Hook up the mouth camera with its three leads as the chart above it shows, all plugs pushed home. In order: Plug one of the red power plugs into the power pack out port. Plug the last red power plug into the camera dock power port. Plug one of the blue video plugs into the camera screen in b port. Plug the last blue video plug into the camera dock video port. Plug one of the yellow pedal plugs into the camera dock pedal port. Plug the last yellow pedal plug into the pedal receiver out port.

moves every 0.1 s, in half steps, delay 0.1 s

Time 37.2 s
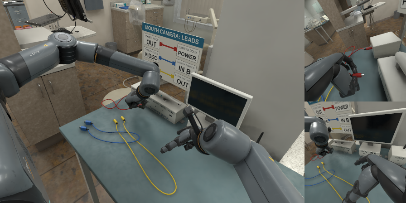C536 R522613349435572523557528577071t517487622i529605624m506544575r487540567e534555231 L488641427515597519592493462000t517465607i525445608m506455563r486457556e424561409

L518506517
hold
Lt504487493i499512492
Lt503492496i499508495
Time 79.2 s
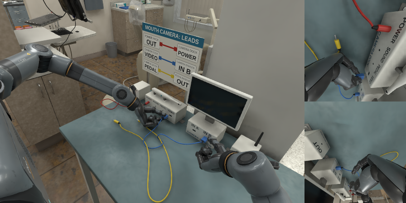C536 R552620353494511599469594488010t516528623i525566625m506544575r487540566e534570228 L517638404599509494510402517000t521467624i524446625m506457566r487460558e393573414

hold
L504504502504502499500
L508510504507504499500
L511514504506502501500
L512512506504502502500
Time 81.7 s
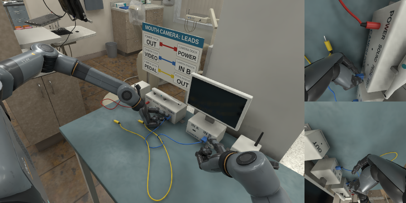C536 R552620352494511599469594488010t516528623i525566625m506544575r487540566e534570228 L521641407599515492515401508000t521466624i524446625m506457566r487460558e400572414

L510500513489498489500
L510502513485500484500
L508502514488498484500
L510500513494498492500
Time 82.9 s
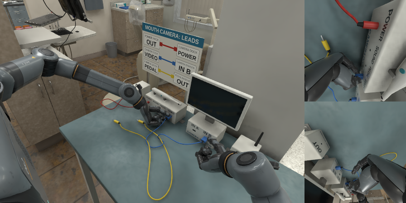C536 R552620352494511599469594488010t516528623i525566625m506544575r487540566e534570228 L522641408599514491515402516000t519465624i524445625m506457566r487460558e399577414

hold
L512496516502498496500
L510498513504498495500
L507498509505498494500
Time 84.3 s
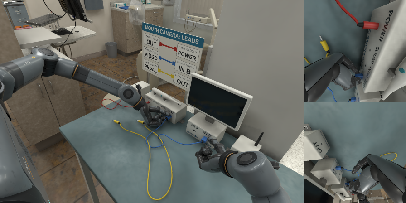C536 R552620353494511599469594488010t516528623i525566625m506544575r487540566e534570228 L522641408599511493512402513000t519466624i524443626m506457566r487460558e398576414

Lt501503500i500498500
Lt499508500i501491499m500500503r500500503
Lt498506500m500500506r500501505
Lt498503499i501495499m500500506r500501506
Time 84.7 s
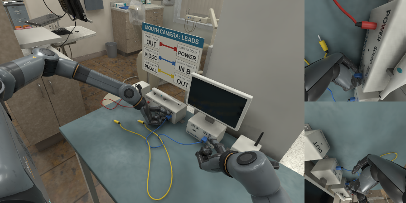C536 R552620353494511599468594488010t516528623i525566625m506544575r487540566e534570228 L523641409599511493512402513005t520470624i525439626m506457566r487460558e399576414

Lt498500500i500499500m500500505r500500505
Lt499499500m500500504r500499504
hold
L491500502i500501500
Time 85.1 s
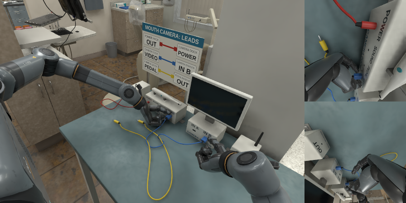C536 R552620353494511599468594488010t516528623i525566625m506544575r487540566e534570228 L523641409599511493512402513011t517473624i525434625m506457573r487460565e399576414

L480498503
L465492504
L451484505
L440464498
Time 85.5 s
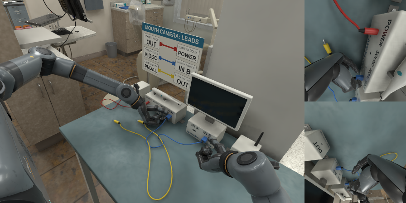C536 R552620353494511599468594488010t516528623i525566625m506544575r487540566e534570228 L519640410599511493512402513010t517473624i525435625m506457575r487460566e394575414

L437436488
L444424473
L449432461500502500500
L465452464
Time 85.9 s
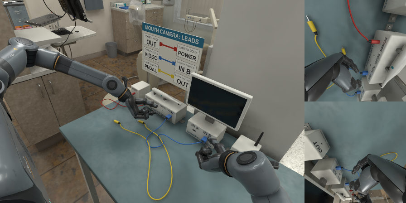C536 R552620353494511599469594488010t516528623i525566625m506544575r487540566e534570228 L505628407599511493512402513010t517473624i525435625m506457575r487460566e381565413

L485478484
L498496497
hold
L502500499
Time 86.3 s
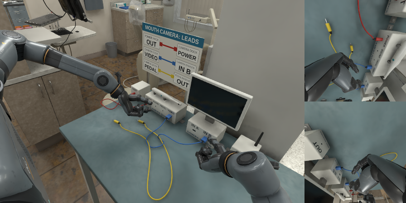C536 R552620353494511599468594488010t516528623i525566625m506544575r487540566e534570228 L501622403599511493512402513010t517473624i525435625m506457575r487460566e375560411

Lt499501500i500497501
Lt499509502i501488503
Lt499524502i502474502
Lt500534499i503466498
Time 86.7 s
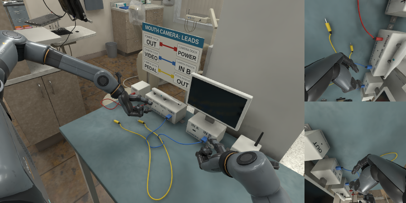C536 R552620353494511599468594488010t516528623i525566625m506544575r487540566e534570228 L501622403599511492512402513014t517474624i525431626m506457575r487460566e376560411

Lt501531496i503472496
hold
hold
hold
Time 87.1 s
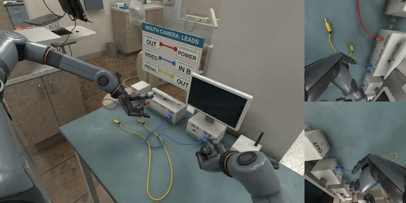C536 R552620353494511599469594488010t516528623i525566625m506544575r487540566e534570228 L501622403599511492512402513066t517510623i529396624m506457575r487460566e376560411

hold
hold
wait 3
L500508500501492507500t500489502i500504501
L499514498502482516500t500484501i499509501
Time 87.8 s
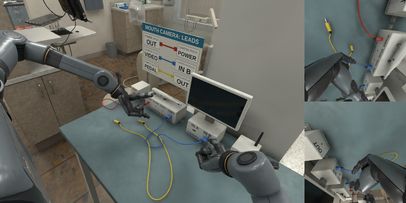C536 R552620353494511599468594488010t516528623i525566625m506544575r487540566e534570228 L501622403599511492512402513070t517513622i529395624m506457575r487460566e376560411

L499514498502474526500t500483496i499511501
L499512498503466533500t500487491i499512497
L502508499503462536500t500487485i499512493
L504506499501460537500t500489488i499512487
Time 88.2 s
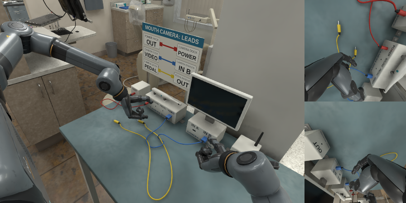C536 R552620353494511599469594488010t516528623i525566625m506544575r487540566e534570228 L500626403594531514529406515042t517492617i528410624m506457575r487460566e384553412

L503506498497460538500t500489493i499512487
L503506498494460538500t500490498i499511491
L503506498493460536500t500489499i499510496e579488492
L503506498490460536500t500495500i499509499
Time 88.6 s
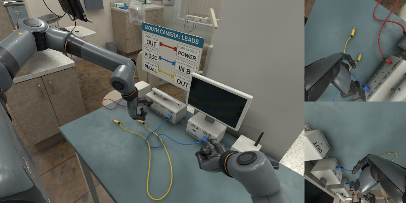C536 R552620353494511599469594488010t516528623i525566625m506544575r487540566e534570228 L500628404574555538547417529020t517478608i526426609m506457575r487460566e400550413

L506504498486460534500t500500499i500505500
L504506499484462532500t500503500i500505500
L506508501483462531500t500501500
L504508502480462530500t500498500i500503500
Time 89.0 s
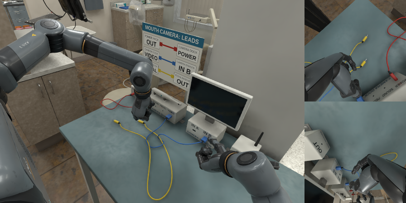C536 R552620353494511599468594488010t516528623i525566625m506544575r487540566e534571228 L500630405543575550555434552014t517476607i526434609m506457575r487460566e415550410

L505508504479462529500t500496500
L505508504478462527500t500498499i500502499
L504510505475462527500t501495498i500506497m500500498r500500498
L502510506474464525500t500501500i500501500m500499500r500500501
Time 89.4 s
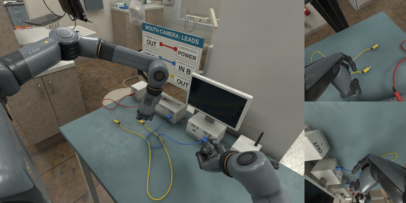C536 R552620353494511599468594488010t516528623i525566625m506544575r487540566e534571228 L500632405510589544548457576010t517473607i525436608m506457575r487460566e427555407

L503512508473464521500t500497499i500503499m500500499r500500499
L502514509472462519500t499501502i500496502m500500501r500500501
L500514510473464518500t500500501m500500501
L500516510477470513500
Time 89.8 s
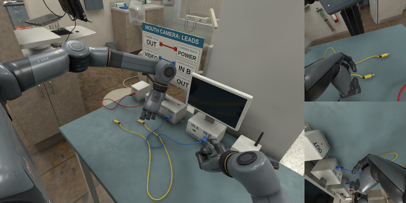C536 R552620353494511599469594488010t516528623i525566625m506544575r487540566e534571228 L500635406487596526532479593007t517471607i525439608m506456574r487460566e435565403

L497526510483480508500
L496530508491488505500
L496520505497494502500
hold
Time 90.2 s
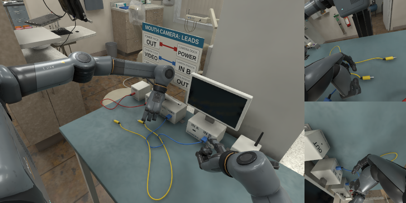C536 R552620353494511599469594488010t516528623i525566625m506544575r487540566e534571228 L499640407477597510516494598009t517472608i526435609m506456575r487460567e439574400

hold
hold
L482516506501504502500
L469534512500506503500
L475540510
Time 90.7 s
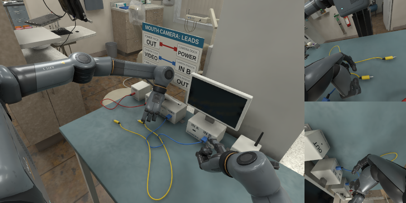C536 R552620353494511599468594488010t516528623i525566625m506544575r487540566e534571228 L499641407476597509516494599009t517472608i526435609m506456575r487460567e438575400

L488538504
L496532501
L502524499
L502512499
